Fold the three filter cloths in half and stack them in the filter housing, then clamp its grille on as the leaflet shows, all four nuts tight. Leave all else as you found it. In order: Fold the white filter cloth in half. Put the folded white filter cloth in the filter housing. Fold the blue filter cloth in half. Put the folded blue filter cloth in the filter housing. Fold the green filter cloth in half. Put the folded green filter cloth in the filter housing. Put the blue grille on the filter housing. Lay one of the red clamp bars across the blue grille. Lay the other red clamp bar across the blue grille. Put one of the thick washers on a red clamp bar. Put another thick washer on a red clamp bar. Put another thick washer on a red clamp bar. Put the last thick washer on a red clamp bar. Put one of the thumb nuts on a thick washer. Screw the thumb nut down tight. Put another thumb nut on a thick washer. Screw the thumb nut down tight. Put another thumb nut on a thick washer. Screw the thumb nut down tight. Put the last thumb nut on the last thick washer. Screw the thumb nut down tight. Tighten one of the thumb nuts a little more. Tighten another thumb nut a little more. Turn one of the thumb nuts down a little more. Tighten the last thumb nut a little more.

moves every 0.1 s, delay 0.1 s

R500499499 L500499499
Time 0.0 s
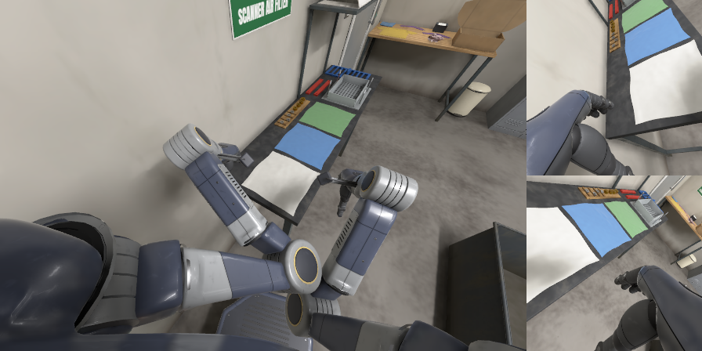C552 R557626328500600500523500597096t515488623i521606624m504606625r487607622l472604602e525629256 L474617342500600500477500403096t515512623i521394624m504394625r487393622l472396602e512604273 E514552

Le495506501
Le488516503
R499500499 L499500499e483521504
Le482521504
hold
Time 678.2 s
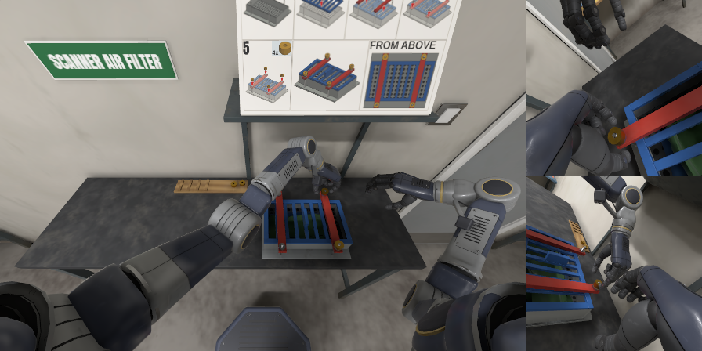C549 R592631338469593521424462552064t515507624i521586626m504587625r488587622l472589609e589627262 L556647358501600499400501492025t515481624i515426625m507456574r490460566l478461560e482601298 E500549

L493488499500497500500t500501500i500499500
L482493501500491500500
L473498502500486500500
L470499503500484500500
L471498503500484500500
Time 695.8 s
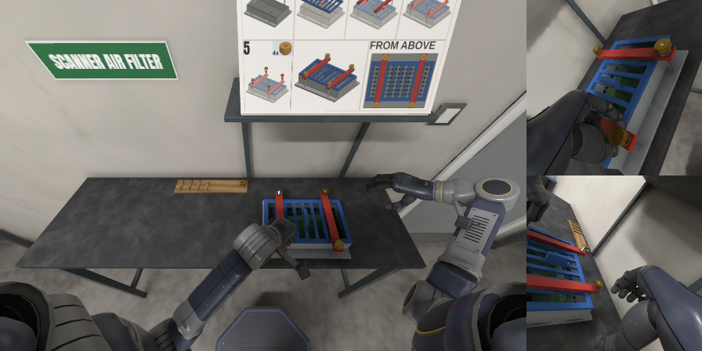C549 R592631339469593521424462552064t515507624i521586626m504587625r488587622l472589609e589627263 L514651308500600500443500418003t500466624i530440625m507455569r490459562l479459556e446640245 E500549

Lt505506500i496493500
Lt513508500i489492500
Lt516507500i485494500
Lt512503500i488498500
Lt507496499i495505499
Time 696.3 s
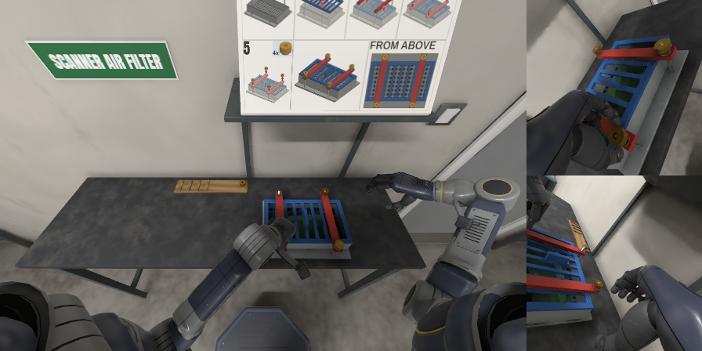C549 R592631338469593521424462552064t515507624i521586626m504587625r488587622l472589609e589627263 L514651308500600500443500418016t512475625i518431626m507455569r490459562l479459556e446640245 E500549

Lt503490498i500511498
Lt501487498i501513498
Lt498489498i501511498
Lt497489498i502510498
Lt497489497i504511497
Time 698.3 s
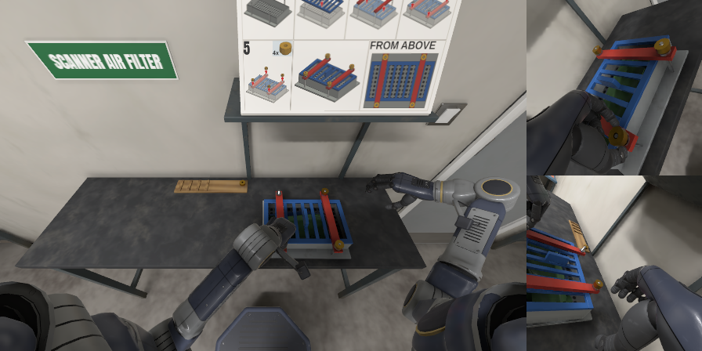C549 R592631338469593521424462552064t515507624i521586626m504587625r488587622l472589609e589627263 L514651308500600500443500418017t515475624i516430625m507455569r490459562l479459556e446640245 E500549

Lt501487498i501513498
Lt498488498i502512498
hold
Lt497489497i503511497
Lt496488497i504511497
Lt496487497i505512496
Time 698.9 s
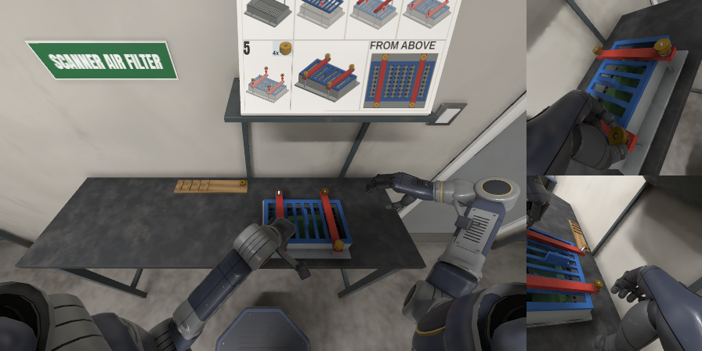C549 R592631339469593521424462552064t515507624i521586626m504587625r488587622l472589609e589627263 L514651308500600500443500418011t515472625i516435626m507455569r490459562l479459556e446640245 E500549

Lt496486497i505512496
Lt496485498i503513497
Lt498484498i502513497
Lt500485498i500513497
Lt497496500i503503500
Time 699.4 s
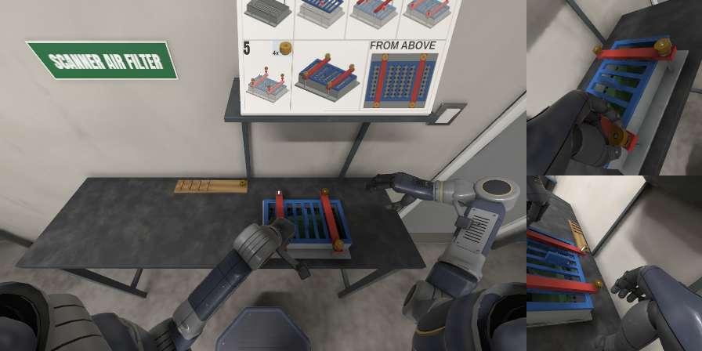C549 R592631339469593521424462552064t515507624i521586626m504587625r488587622l472589609e589627263 L514651308500600500443500418005t503467625i527439626m507455569r490459562l479459556e446640245 E500549

Lt496499500i504500500
Lt496501500i504498500
L499500499t500503499i501496499
Lt506507500i494493500
Lt513509500i487492500
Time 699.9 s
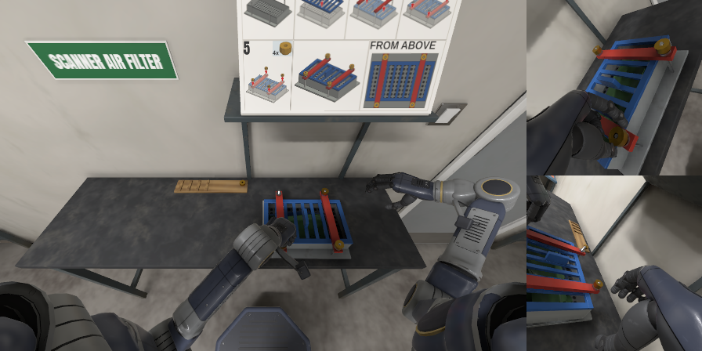C549 R592631338469593521424462552064t515507624i521586626m504587625r488587622l472589609e589627263 L514651308500600500443500418005t498467625i531438626m507455569r490459562l479459556e446640245 E500549

Lt516507500i485494500
Lt512501499i490500499
Lt505494499i496506499
Lt501489498i500511498
Lt500488498i501512498m500500501
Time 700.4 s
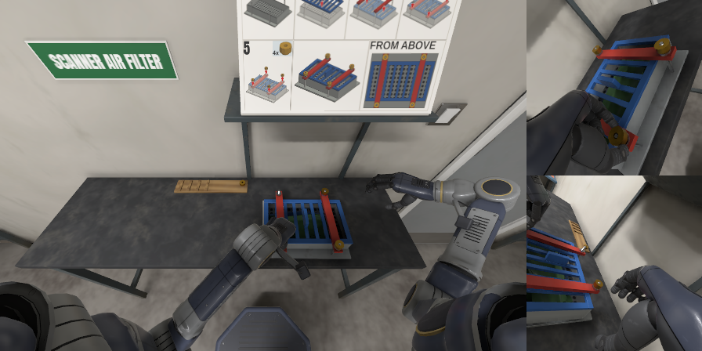C549 R592631338469593521424462552064t515507624i521586626m504587625r488587622l472589609e589627263 L514651308500600500443500418014t516473624i515433625m507455569r490459562l479459556e446640245 E500549

Lt498489498i502511498
Lt497489498
Lt497489497i504511497
Lt496488497i505511497
Lt495487497i505512497
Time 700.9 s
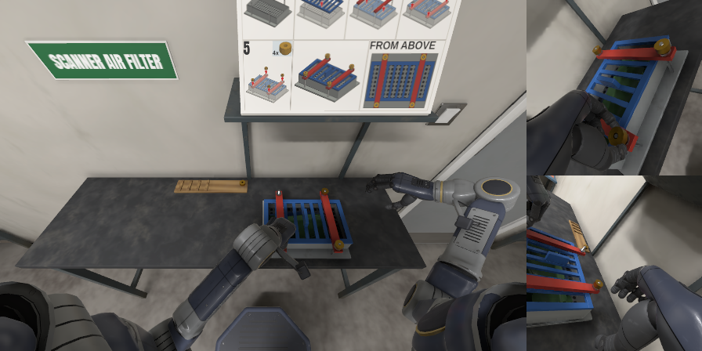C549 R592631339469593521424462552064t515507624i521586626m504587625r488587622l472589609e589627263 L514651308500600500443500418011t512471625i519435626m507455570r490459562l479459556e446640245 E500549

Lt496485498i505513497
Lt497485498i503513497
Lt499485498i501513497
Lt501486498i499513497
Lt496498500i503502500
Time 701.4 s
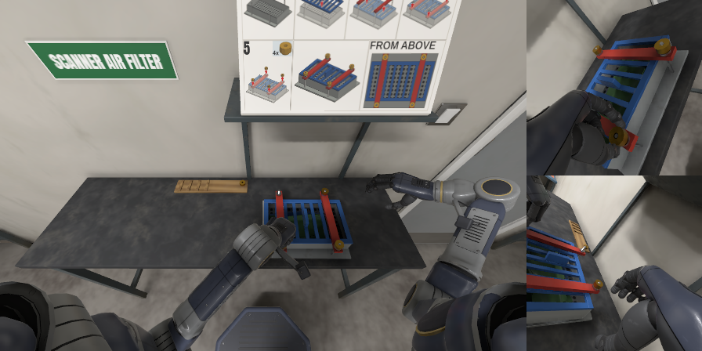C549 R592631339469593521424462552064t515507624i521586626m504587625r488587622l472589609e589627263 L514651308500600500443500418004t503466625i527440626m507455570r490459562l479459556e446640245 E500549

Lt495501500i504499500
Lt498502500i503497500
Lt503506499i497494499
Lt511508500i490492500
Lt515508500i485493500
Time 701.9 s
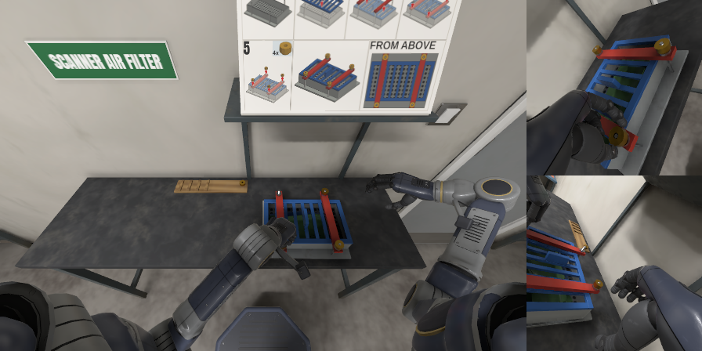C549 R592631338469593521424462552064t515507624i521586626m504587625r488587622l472589609e589627263 L514651308500600500443500418011t503471624i527434625m507455570r490459562l479459556e446640245 E500549

Lt514504500i488497500
Lt508498499i494503499
Lt503491498i499509498
Lt501487498i501512498
Lt498488498i501511498
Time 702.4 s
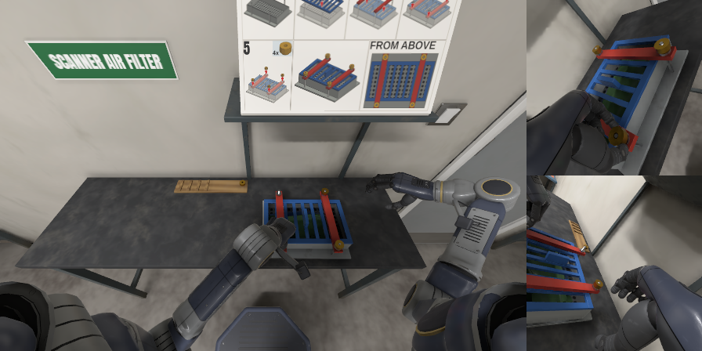C549 R592631338469593521424462552064t515507624i521586626m504587625r488587622l472589609e589627263 L514651308500600500443500418012t516472624i515435625m507455570r490459562l479459556e446640245 E500549

Li502511498
Lt497489497i503511497
Lt496488497i504511497
Lt495487497i505512497
Lt495486498i505512497
Lt496485498i504513497
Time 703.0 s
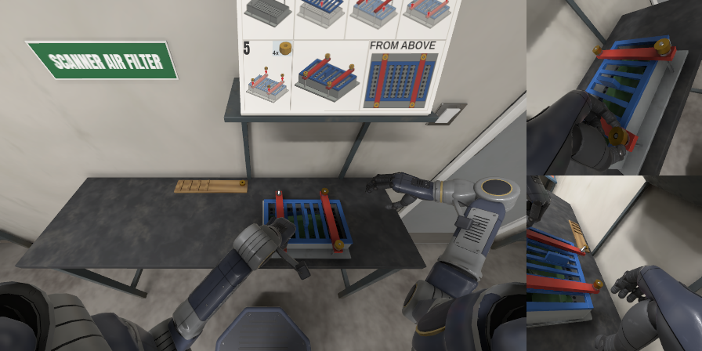C549 R592631339469593521424462552064t515507624i521586626m504587625r488587622l472589609e589627263 L514651308500600500443500418011t511471624i519435626m507455570r490459562l479459556e446640245 E500549

Lt499485498i503513497
Lt501485498i501513497
Lt497497500i503503500
Lt496500500i504499500
Lt496502500
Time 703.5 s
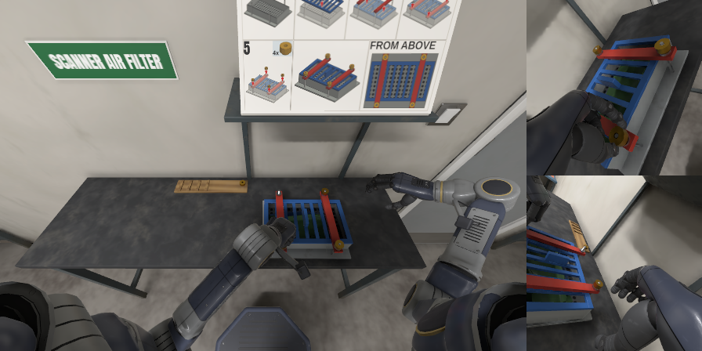C549 R592631339469593521424462552064t515507624i521586626m504587625r488587622l472589609e589627263 L514651308500600500443500418003t500466625i530440626m507455570r490459562l479459556e446640245 E500549

Lt500504500i499495500
Lt508507500i493492500
Lt514508500i486492500
Lt516506499i486495499
Lt510500499i491501499
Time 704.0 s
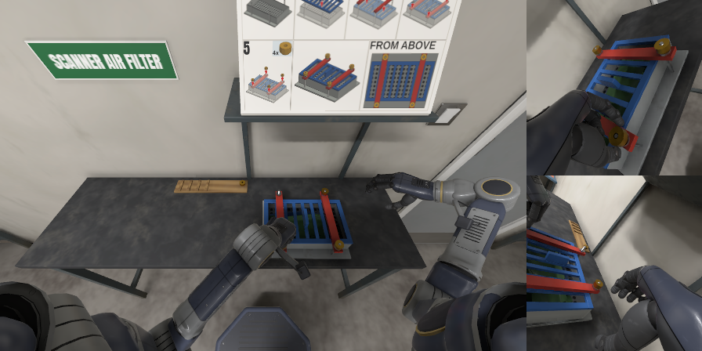C549 R592631338469593521424462552064t515507624i521586626m504587625r488587622l472589609e589627263 L514651308500600500443500418014t506472625i524432626m507455570r490459562l479459556e446640245 E500549

Lt504494499i497507499
Lt501488498i501512498
Lt499488498i502512498
Lt498489498
Lt497489497i502511497
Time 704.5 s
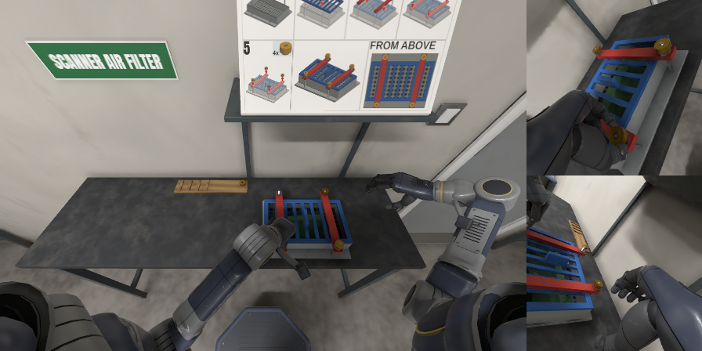C549 R592631338469593521424462552064t515507624i521586626m504587625r488587622l472589609e589627263 L514651308500600500443500418011t515472625i516435625m507455570r490459562l479459556e446640245 E500549

Lt497488497i504511497
Lt496487497i505512497
Lt496486498i505512497
Lt496485498i504513497
Lt498485498i503513497
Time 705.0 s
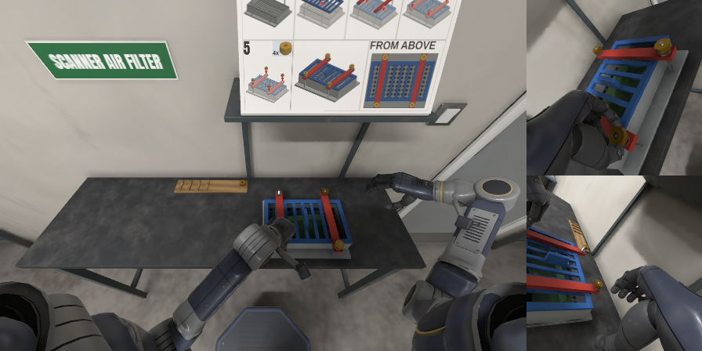C549 R592631339469593521424462552064t515507624i521586626m504587625r488587622l472589609e589627263 L514651308500600500443500418009t508470625i523436626m507455570r490459562l479459556e446640245 E500549

Lt500485498i501513497
Lt497496500i503503500
Lt496499500i503501500
Lt495501499i504499499
Lt498502499i501497499
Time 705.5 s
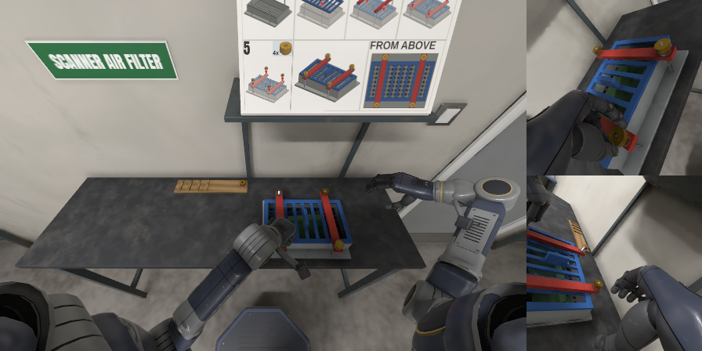C549 R592631338469593521424462552064t515507624i521586626m504587625r488587622l472589609e589627263 L514651308500600500443500418003t500466625i530440626m507455570r490459562l479459556e446640245 E500549

L499500499t505506500i496493500
Lt512508500i488492500
Lt516507500i485494500
Lt513503500i489498500
Lt507496499i495504499
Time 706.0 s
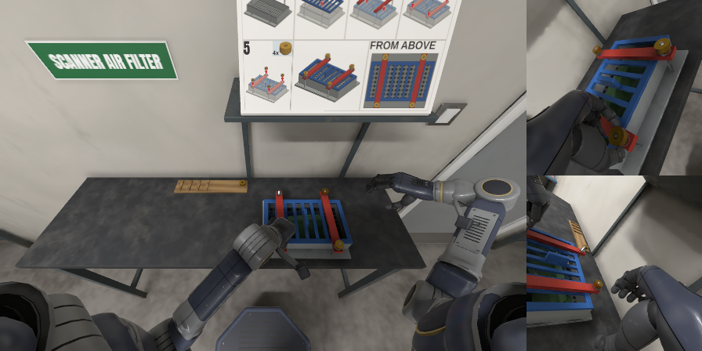C549 R592631338469593521424462552064t515507624i521586626m504587625r488587622l472589609e589627263 L514651308500600500443500418016t512474624i518431625m507455570r490459562l479459556e446640245 E500549

Lt503490498i500510498
Lt500487498i501513498
Lt498489498
Lt497489498i502511498
Lt497489497i504511497
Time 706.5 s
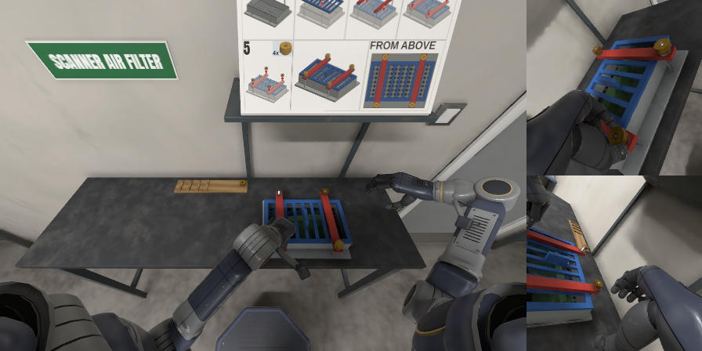C549 R592631339469593521424462552064t515507624i521586626m504587625r488587622l472589609e589627263 L514651308500600500443500418011t515472625i515435625m507455570r490459562l479459556e446640245 E500549

Lt496488497i505511497
Lt495487497i505512497
Lt495486498i504512497
Lt497485498i503513497
Lt499485498i502513497
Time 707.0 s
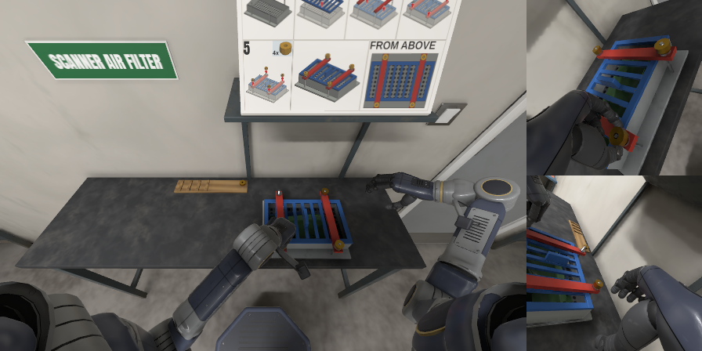C549 R592631339469593521424462552064t515507624i521586626m504587625r488587622l472589609e589627263 L514651308500600500443500418007t505469625i524438626m507455570r490459562l479459556e446640245 E500549

Lt501485498i500513497
Lt496497500i503502500
Lt495501500i504499500
Li504498500
Lt502505500i499495500
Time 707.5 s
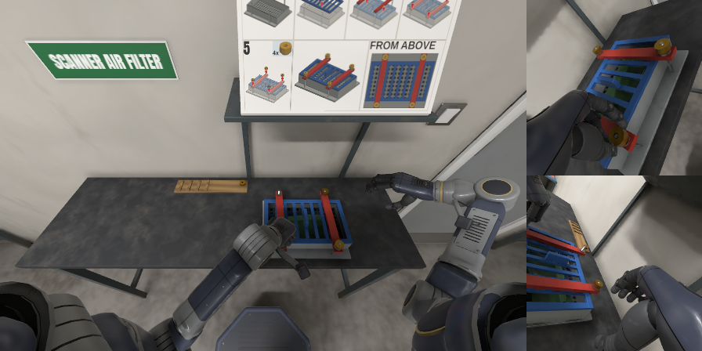C549 R592631338469593521424462552064t515507624i521586626m504587625r488587622l472589609e589627263 L514651308500600500443500418004t498466625i531440626m507455570r490459562l479459556e446640245 E500549

Lt510508500i491492500
Lt515508500i485492500
Lt514506499i486495499
Lt509499499i492502499
Lt504492499i498509499
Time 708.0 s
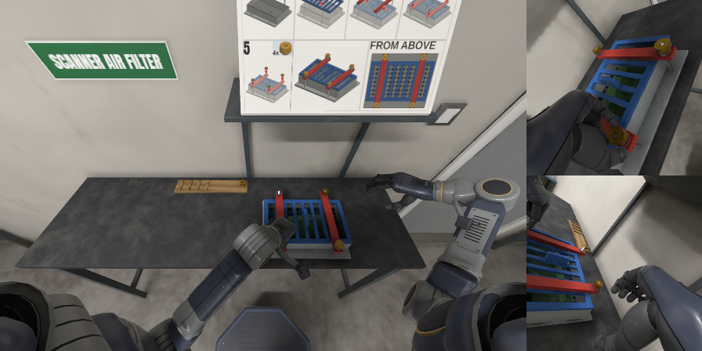C549 R592631338469593521424462552064t515507624i521586626m504587625r488587622l472589609e589627263 L514651308500600500443500418016t515475624i515431625m507455570r490459562l479459556e446640245 E500549

Lt501487498i501513498
Lt498488498i502512498
hold
Lt497489497i503511497
Lt496488497i504511497
Lt496487497i505512496
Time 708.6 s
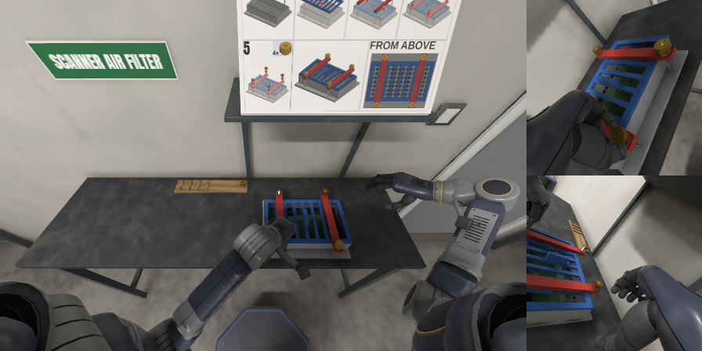C549 R592631339469593521424462552064t515507624i521586626m504587625r488587622l472589609e589627263 L514651308500600500443500418011t514471624i516435626m507455570r490459562l479459556e446640245 E500549

Lt496486498i505512497
Lt497485498i504513497
Lt498485498i503513497
Lt500485498i501513497
Lt496496500i503503500
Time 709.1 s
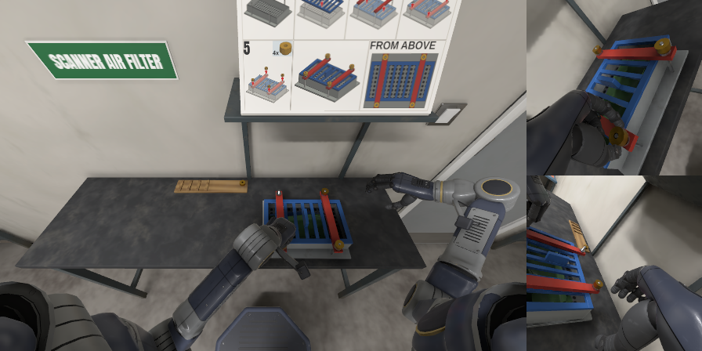C549 R592631339469593521424462552064t515507624i521586626m504587625r488587622l472589609e589627263 L514651308500600500443500418006t504468625i526438626m507455570r490459562l479459556e446640245 E500549

Lt496499500i504500500
Lt496501499i504498499
Lt500503499i501496499
Lt506507500i494493500
Lt513509500i487492500
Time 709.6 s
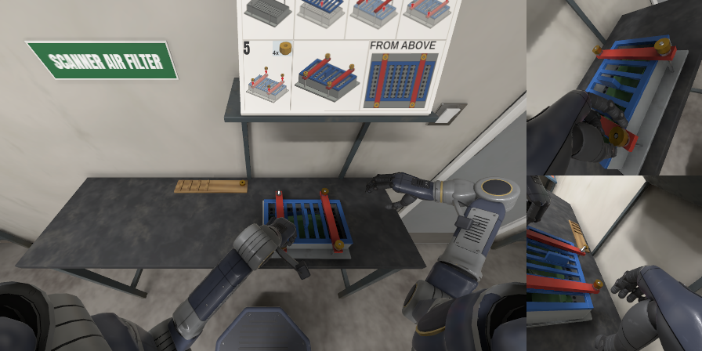C549 R592631338469593521424462552064t515507624i521586626m504587625r488587622l472589609e589627263 L514651308500600500443500418004t498466624i532438625m507455570r490459562l479459556e446640245 E500549

Lt516507500i485494500
Lt512502500i490499500
Lt506495499i496506499
Lt501489498i500512498
Lt500487498i501513498
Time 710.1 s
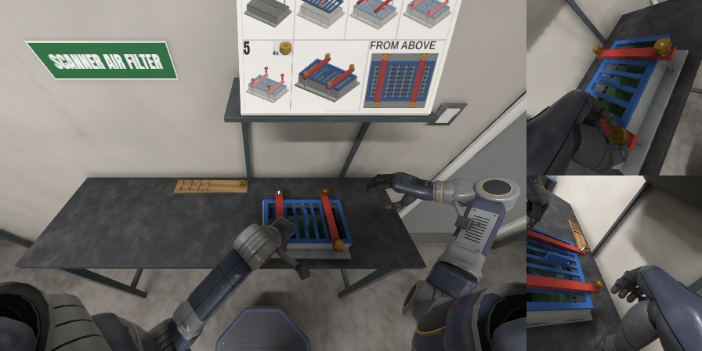C549 R592631338469593521424462552064t515507624i521586626m504587625r488587622l472589609e589627263 L514651308500600500443500418013t516473624i515434625m507455570r490459562l479459556e446640245 E500549

Lt498489498
Lt497489498i502511498
Lt497488497i504511497
Lt495487497i505511497
Lt495486497i505512496
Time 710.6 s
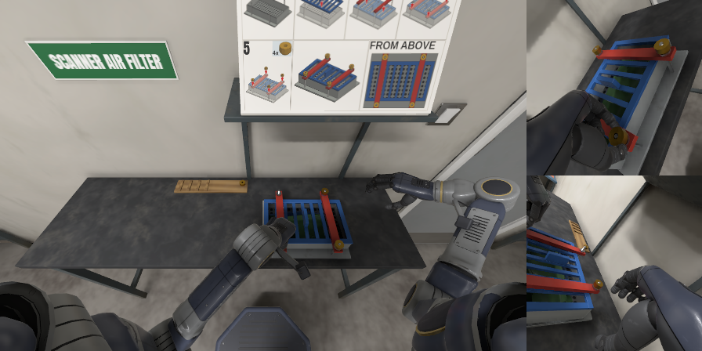C549 R592631339469593521424462552064t515507624i521586626m504587625r488587622l472589609e589627263 L514651308500600500443500418011t512471625i518436626m507455570r490459562l479459556e446640245 E500549

Lt496485498i505513497
Lt497485498
L499500499t499485498i501513497
Lt501486498i499513497
Lt496498500i504502500
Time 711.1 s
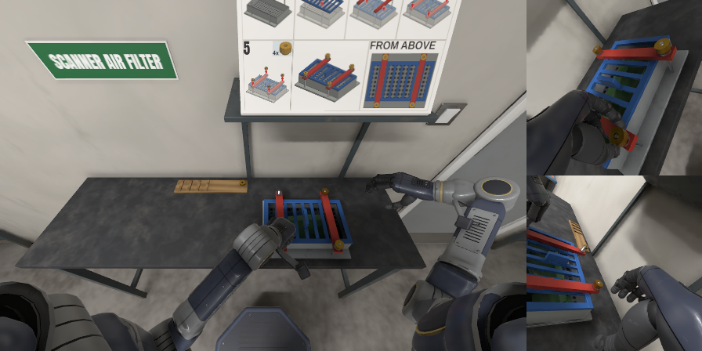C549 R592631339469593521424462552064t515507624i521586626m504587625r488587622l472589609e589627263 L514651308500600500443500418004t503466625i527439626m507455570r490459562l479459556e446640245 E500549

Lt495501500i505499500
Lt497502499i503497499
L499500499t503506499i497494499
Lt511508500i490492500
Lt516508500i485493500
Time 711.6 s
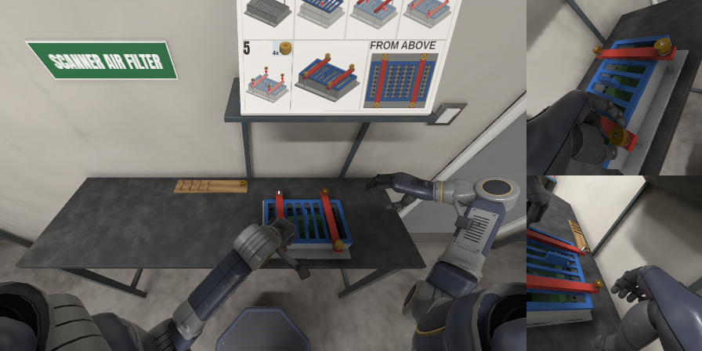C549 R592631338469593521424462552064t515507624i521586626m504587625r488587622l472589609e589627263 L514651308500600500443500418011t503471624i527434625m507455570r490459562l479459556e446640245 E500549

Lt514504500i488497500
Lt508498499i494503499
Lt503491499i499509499
Lt501487498i501513498
Lt498489498
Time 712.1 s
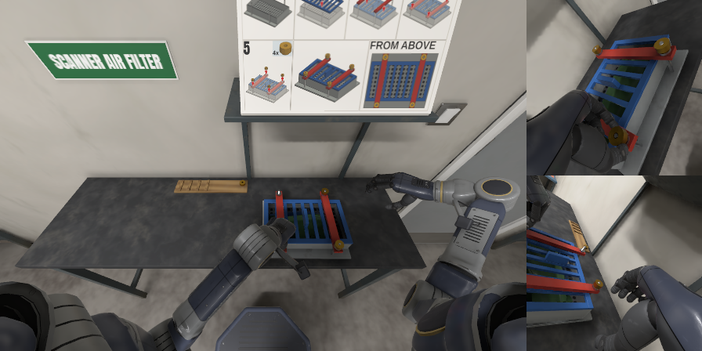C549 R592631338469593521424462552064t515507624i521586626m504587625r488587622l472589609e589627263 L514651308500600500443500418012t516472624i515434625m507455570r490459562l479459556e446640245 E500549

Lt498489498i502511498
Lt497489497i503511497
Lt496488497i504511497
Lt495487497i505512497
Lt495486498i505512497
Lt496485498i504513497
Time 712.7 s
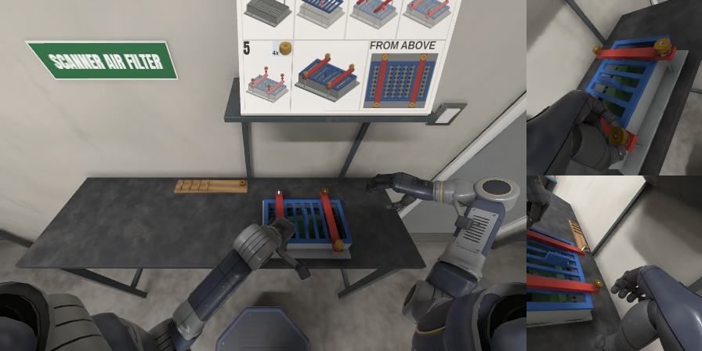C549 R592631339469593521424462552064t515507624i521586626m504587625r488587622l472589609e589627263 L514651308500600500443500418011t511471624i519436626m507455570r490459562l479459556e446640245 E500549

Lt498485498i502513497
Lt501485498i501513497
Lt497497500i503503500
Lt496500500i504500500
Lt496502500i503498500
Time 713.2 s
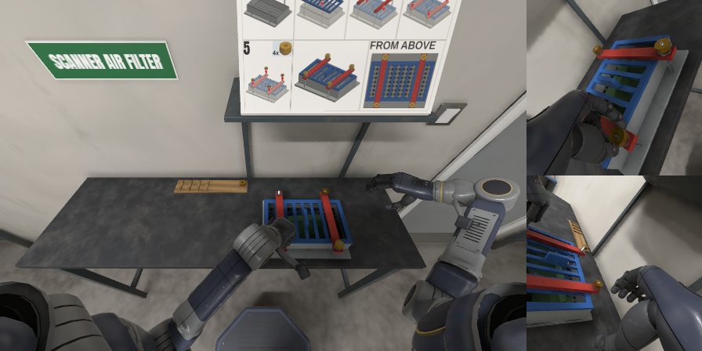C549 R592631339469593521424462552064t515507624i521586626m504587625r488587622l472589609e589627263 L514651308500600500443500418003t501466625i529440626m507455570r490459562l479459556e446640245 E500549

Lt501504499i500495499
Lt508507500i493492500
Lt514508500i486492500
Lt515506500i485495500
Lt510500499i491501499
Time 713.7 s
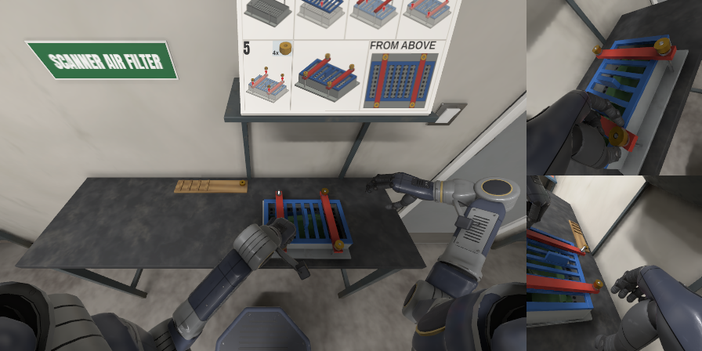C549 R592631338469593521424462552064t515507624i521586626m504587625r488587622l472589609e589627263 L514651308500600500443500418015t509474625i521431626m507455570r490459562l479459556e446640245 E500549

Lt505494499i498507499
Lt501489498i501512498
Lt499488498i502512498
Lt498489498
Lt497489497i502511497
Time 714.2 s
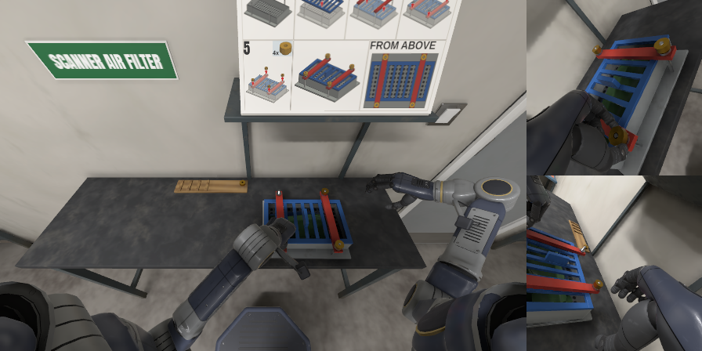C549 R592631338469593521424462552064t515507624i521586626m504587625r488587622l472589609e589627263 L514651308500600500443500418011t515472624i516435625m507455570r490459562l479459556e446640245 E500549

Lt497488497i504511497
Lt496487497i505512497
Lt496486498i505512497
Lt496485498i503513497
Lt498485498i502513497
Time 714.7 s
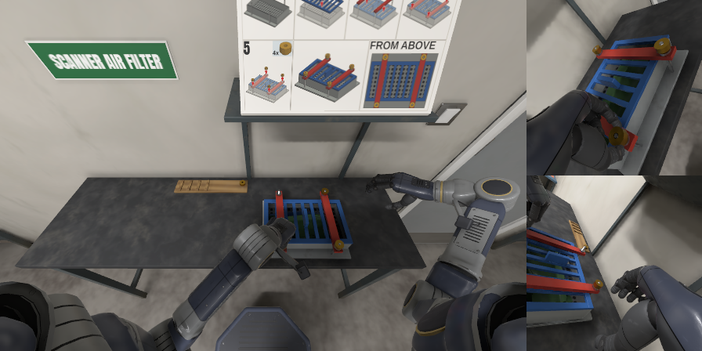C549 R592631339469593521424462552064t515507624i521586626m504587625r488587622l472589609e589627263 L514651308500600500443500418009t508470625i523437626m507455570r490459562l479459556e446640245 E500549

Lt500485498i501513497
Lt496496499i503504499
Lt496499499i504501499
Lt495501500i504499500
Lt499503500i502497500
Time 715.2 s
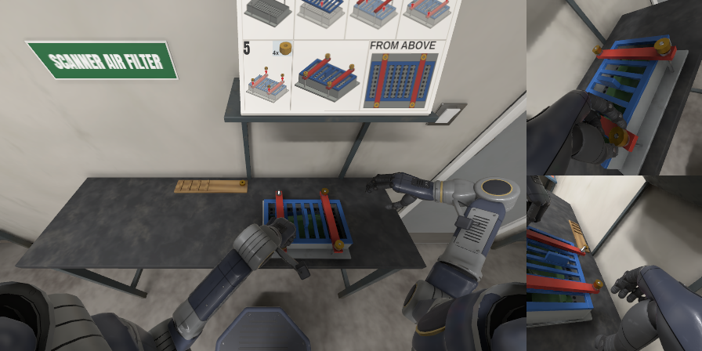C549 R592631338469593521424462552064t515507624i521586626m504587625r488587622l472589609e589627263 L514651308500600500443500418003t500466624i529440625m507455570r490459562l479459556e446640245 E500549

Lt505506500i496493500
Lt512508500i488492500
Lt516507500i485494500
Lt513503500i489498500
Lt507496499i495505499
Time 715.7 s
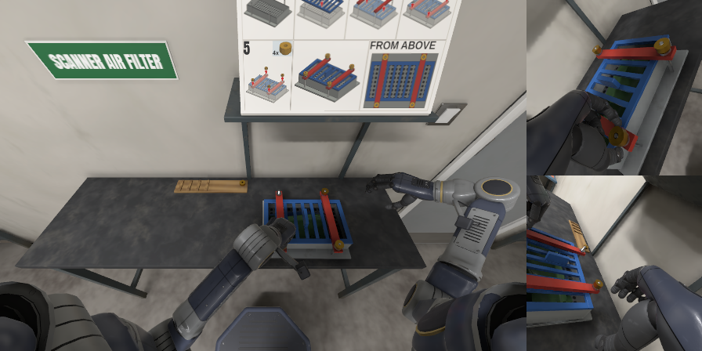C549 R592631338469593521424462552064t515507624i521586626m504587625r488587622l472589609e589627263 L514651308500600500443500418016t512475625i518431626m507455570r490459562l479459556e446640245 E500549

Lt502490498i500510498
Lt500487498i501513498
Lt498489498
Lt497489498i502511498
Lt497489497i504511497
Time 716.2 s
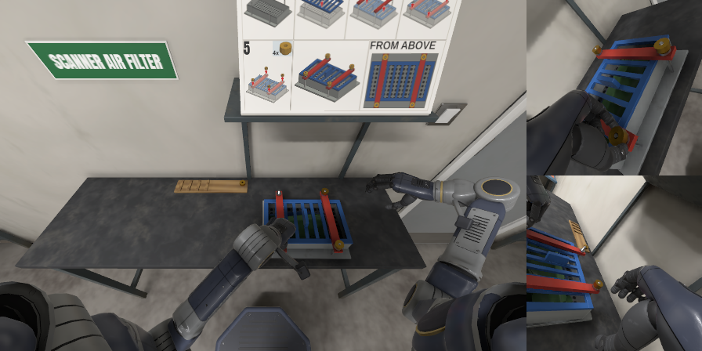C549 R592631339469593521424462552064t515507624i521586626m504587625r488587622l472589609e589627263 L514651308500600500443500418011t515472625i515435626m507455570r490459562l479459556e446640245 E500549

Lt496488497i505511497
Lt495487497i505512496
Lt495486498i504512497
Lt497485498i503513497
Lt499485498i502513497
